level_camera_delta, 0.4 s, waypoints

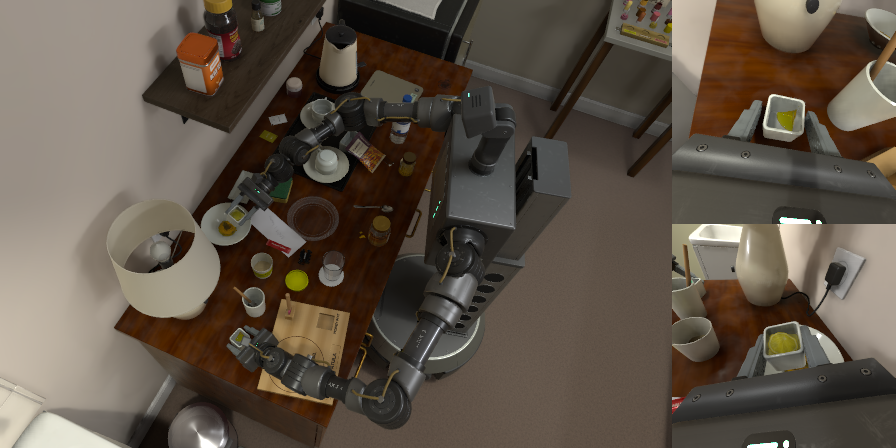R -245 1354 827, -64 33 -69, -77 -32 56, 44. L -203 1431 456, -64 57 51, 63 0 78, 60. Base. Camera 1458, 5 86 51, 100 -6 0

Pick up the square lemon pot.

R500500500500500500489 L502494498 B500500500
